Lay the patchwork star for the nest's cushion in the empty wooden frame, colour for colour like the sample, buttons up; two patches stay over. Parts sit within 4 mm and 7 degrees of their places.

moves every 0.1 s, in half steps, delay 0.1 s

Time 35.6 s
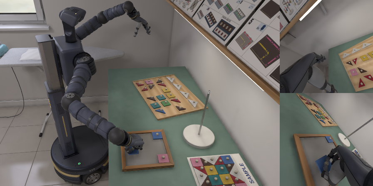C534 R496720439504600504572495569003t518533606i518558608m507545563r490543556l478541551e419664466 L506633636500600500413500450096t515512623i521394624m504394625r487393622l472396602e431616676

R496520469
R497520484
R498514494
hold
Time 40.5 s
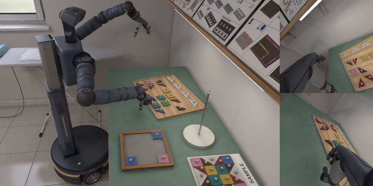C534 R510722537502600503541496591013t517527607i517567608m506543574r490540566l479540559e439657468 L506633636500600500413500450096t515512623i521394624m504394625r487393622l472396602e431616676

R517500605500488500500
R516500603500488500500
R516498603502488499500
R516498603502486499500
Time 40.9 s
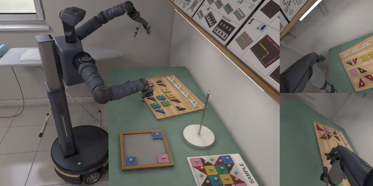C534 R513722560501600504532496595013t517527607i517567608m506543574r490540566l479540559e458657475 L506633636500600500413500450096t515512623i521394624m504394625r487393622l472396602e431616676

R516500603500486500500
R516500603500488500500e585502567
R516500603502488499500e580498574
R517498605502488499500e574498579
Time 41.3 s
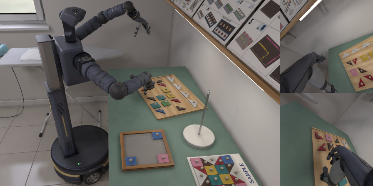C534 R516722582500600504523496597013t517527607i517567608m506543574r490540566l479540559e477659488 L506633636500600500413500450096t515512623i521394624m504394625r487393622l472396602e431616676

R516500603500488500500e569502586
R516500603500488500500e561500585
R516500603502488499500
R516500603502488499500
